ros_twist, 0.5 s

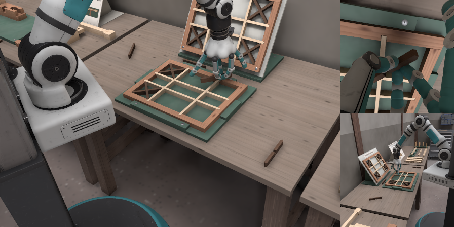R 600 35 73, 5 -1 -100, -37 -93 0, 5, tips 0 -11 146, 90 -29 145, 6 9 146, -6 9 146, -98 -32 141. Base. Camera -15 -822 769, 33 70 -63, 87 -48 -8

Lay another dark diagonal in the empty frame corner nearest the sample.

twist: {linear: {x: 0.016, y: -0.055, z: -0.014}, angular: {x: 0.00, y: 0.00, z: -0.01}}
gripper: {position: 0.000}
thumb: {thumb_x: 0.000, thumb_y: -0.002, thumb_z: 0.002}
index: {index_x: 0.000, index_y: 0.000, index_z: 0.000}
middle: {middle_x: 0.000, middle_y: 0.000, middle_z: 0.000}
ring: {ring_x: -0.002, ring_y: -0.001, ring_z: 0.001}
little: {little_x: 0.000, little_y: 0.000, little_z: 0.000}
cmd_vel: {linear: {x: 0.000, y: 0.000}, angular: {z: 0.000}}
